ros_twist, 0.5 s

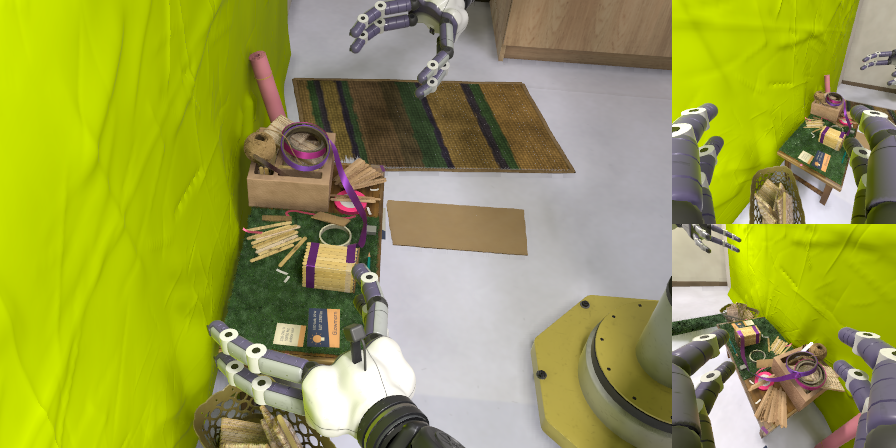R 790 -249 335, 38 87 -32, 92 -33 20, 171, tips 29 -99 235, 29 98 235, -29 98 235, -29 -98 235. L 704 572 389, 74 -63 -22, -65 -76 -1, 202, tips 29 117 235, 29 -117 234, -29 -117 234, -29 117 234. Camera 455 1201 1244, 21 -68 -70, -94 -33 3

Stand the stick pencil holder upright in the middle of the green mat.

right_twist: {linear: {x: 0.000, y: 0.073, z: -0.028}, angular: {x: -0.10, y: 0.17, z: -0.19}}
right_gripper: {position: 0.172}
right_thumb: {thumb_x: 0.000, thumb_y: 0.000, thumb_z: 0.000}
right_index: {index_x: 0.000, index_y: 0.000, index_z: 0.000}
right_middle: {middle_x: 0.000, middle_y: 0.000, middle_z: 0.000}
right_ring: {ring_x: 0.000, ring_y: 0.000, ring_z: 0.000}
left_twist: {linear: {x: 0.001, y: -0.001, z: 0.000}, angular: {x: 0.00, y: 0.00, z: 0.00}}
left_gripper: {position: 0.202}
left_thumb: {thumb_x: 0.000, thumb_y: 0.000, thumb_z: 0.000}
left_index: {index_x: 0.000, index_y: 0.000, index_z: 0.000}
left_middle: {middle_x: 0.000, middle_y: 0.000, middle_z: 0.000}
left_ring: {ring_x: 0.000, ring_y: 0.000, ring_z: 0.000}
